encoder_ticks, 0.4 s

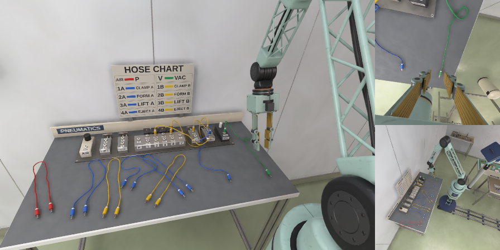R joints 103 40 120 -10 41 -5, -124 -515 129, -3 37 -93, -100 -2 3, 45. Torso joints 238. Base. Camera 434 107 721, -23 -80 -56, -97 25 5
3215,2508,3413,1935,2512,1991,45,238,0,0,2048

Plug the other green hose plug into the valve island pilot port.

3224,2622,3317,1916,2702,1997,45,238,0,0,2048
